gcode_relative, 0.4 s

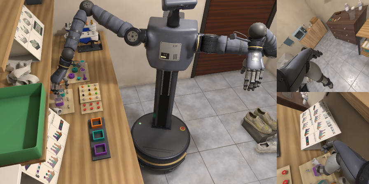R 352 -616 204, 3 -1 -100, 90 -44 3, 54, tips 15 12 124, 24 81 125, 7 82 125, -10 40 66, -22 39 60. L 421 355 471, 0 0 -100, -100 0 0, 96, tips 15 12 123, 21 -106 124, 4 -106 125, -13 -107 122, -28 -104 102. Base. Camera 1352 -9 1184, -73 -10 -68, -15 99 1

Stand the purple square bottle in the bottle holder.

T1 G91 G1 X-22.1 Y-52.2 Z-44.8 A-0.2 B-0.1 C-7.7 S54.3
